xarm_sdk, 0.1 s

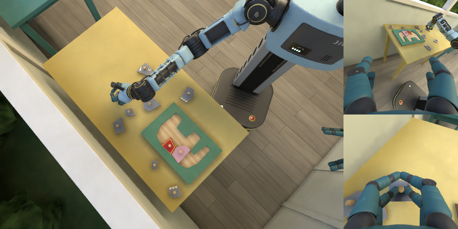R 478 -675 78, 11 -72 -68, -99 -15 0, 0, tips 19 -6 128, 19 5 128, -19 13 130, -19 -11 130. L 406 186 248, 37 -77 -52, -77 -57 30, 112, tips 19 66 131, 19 -66 131, -19 -66 131, -19 66 131. Base. Camera 656 -310 976, -20 -9 -97, -38 92 -1
right.set_servo_cartesian([478.0, -674.6, 77.9, 179.9, -46.8, -81.3])
right.set_gripper_position(0)
right.move_thumb(18.6, -6.1, 128.5)
right.move_index(18.6, 4.9, 128.0)
right.move_middle(-18.6, 12.7, 130.3)
right.move_ring(-18.6, -11.2, 130.3)
left.set_servo_cartesian([405.6, 186.0, 247.9, 150.2, -52.9, -28.8])
left.set_gripper_position(850)
left.move_thumb(18.6, 66.1, 131.0)
left.move_index(18.6, -66.2, 131.0)
left.move_middle(-18.6, -66.2, 131.0)
left.move_ring(-18.6, 66.2, 131.0)
base.move(0.0, 0.0, 0.0)

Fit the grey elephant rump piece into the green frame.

right.set_servo_cartesian([491.7, -637.5, 109.9, 179.8, -46.8, -73.6])
right.move_thumb(18.6, 0.4, 125.5)
right.move_index(18.6, -5.2, 122.9)
right.move_middle(-18.6, -4.7, 122.3)
right.move_ring(-18.6, 6.3, 122.3)
left.set_servo_cartesian([405.7, 186.2, 247.7, 150.2, -53.0, -28.8])
base.move(-0.1, 0.0, 0.0)
